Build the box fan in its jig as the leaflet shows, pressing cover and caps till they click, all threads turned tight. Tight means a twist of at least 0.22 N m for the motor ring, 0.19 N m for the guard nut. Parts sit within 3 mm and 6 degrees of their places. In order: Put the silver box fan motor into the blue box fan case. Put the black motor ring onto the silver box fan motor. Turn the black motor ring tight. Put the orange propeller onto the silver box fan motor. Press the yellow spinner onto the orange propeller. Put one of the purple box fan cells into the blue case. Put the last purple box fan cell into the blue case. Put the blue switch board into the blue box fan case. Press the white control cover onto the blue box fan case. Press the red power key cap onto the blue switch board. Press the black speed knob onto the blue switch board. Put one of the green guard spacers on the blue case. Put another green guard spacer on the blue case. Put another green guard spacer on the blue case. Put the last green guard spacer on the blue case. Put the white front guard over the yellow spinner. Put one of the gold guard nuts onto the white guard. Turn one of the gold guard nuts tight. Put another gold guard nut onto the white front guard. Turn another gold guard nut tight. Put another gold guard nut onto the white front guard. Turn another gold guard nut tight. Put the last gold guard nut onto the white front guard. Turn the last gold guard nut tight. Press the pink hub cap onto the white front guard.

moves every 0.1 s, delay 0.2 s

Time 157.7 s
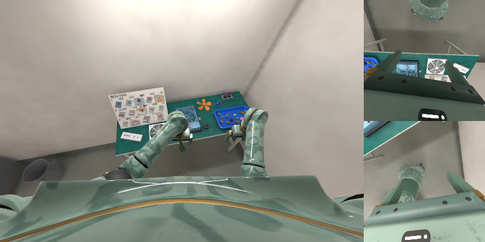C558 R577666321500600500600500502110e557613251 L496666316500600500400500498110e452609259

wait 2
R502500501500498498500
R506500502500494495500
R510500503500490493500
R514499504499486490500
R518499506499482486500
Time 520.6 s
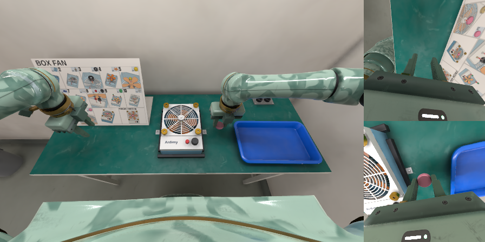C558 R535621321501600500600499501034e601546299 L414609306500600500504500600036e368554250

R440487514
R446488512
R456491510
R469496507
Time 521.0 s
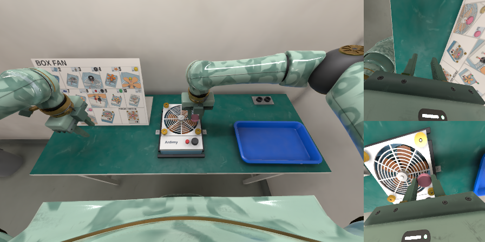C558 R510616326501600499600499501034e577544308 L414609306500600500504500600036e368554250

R484503504
R495507501
hold
hold
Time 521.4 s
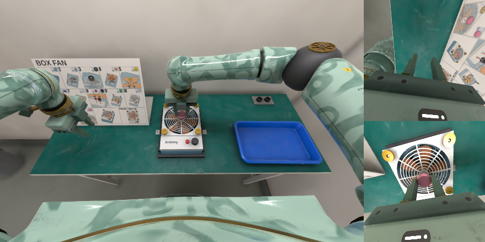C558 R501616328500600500600500501034e568545309 L414609306500600500504500600036e368554250

hold
hold
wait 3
R500501500
R499503501
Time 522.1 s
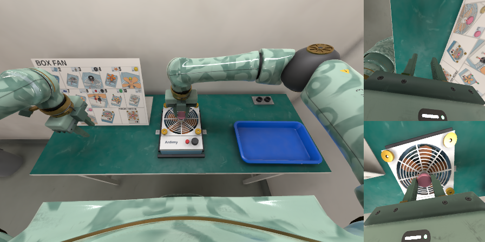C558 R501616328500600500600500501034e568545309 L414609306500600500504500600036e368554250

R499507500
R500509499
R500509499
R500509499500500501500
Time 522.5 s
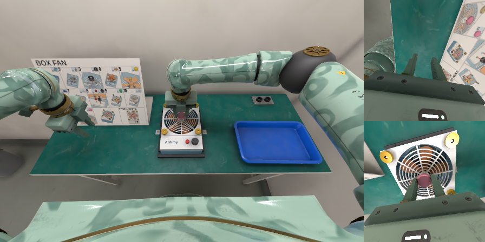C558 R500619329500600500600500501034e568547309 L414609306500600500504500600036e368554250

R500511500
R500514500
R500514499
hold
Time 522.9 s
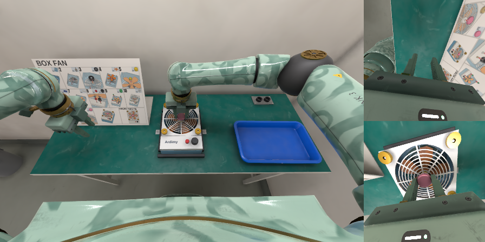C558 R500620330499600500600501502034e567548309 L414609306500600500504500600036e368555251

hold
R501509499
R501504499
R500500499
R500497499
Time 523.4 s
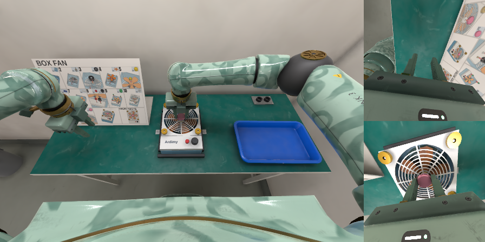C558 R500620329499600500600501502034e568548309 L414609306500600500504500600036e368555251

hold
R500496499
hold
hold
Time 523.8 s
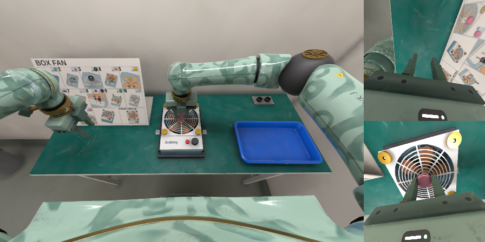C558 R500620329499600500600501502034e568548309 L414609306500600500504500600036e368554250

hold
R500498500500500500521
hold
hold
R501500499
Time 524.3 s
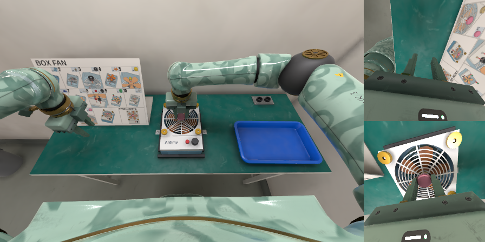C558 R500619329499600500600501502055e568547309 L414609306500600500504500600036e368554250

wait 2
R500499499
R500495500
R503491499
R512487497
